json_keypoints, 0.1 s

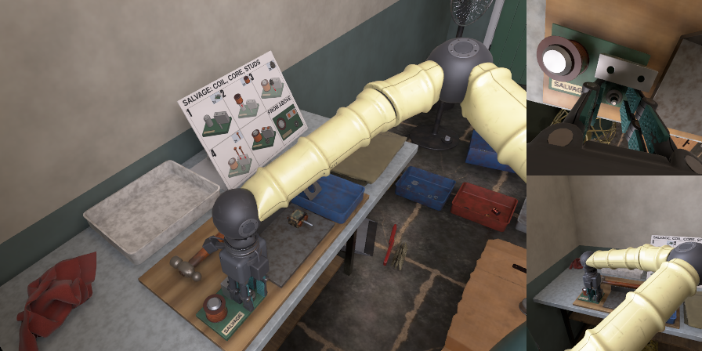R 549 193 45, 0 1 -100, 47 -88 -1, 31. Camera 100 297 718, 74 -26 -62, -39 -92 -8
{"arm": {"points": [548.8, 192.0, 164.5, 537.0, 215.9, 44.8, 561.0, 170.6, 44.3]}}

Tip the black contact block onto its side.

{"arm": {"points": [548.9, 191.8, 175.4, 537.2, 215.7, 55.6, 561.2, 170.4, 55.2]}}
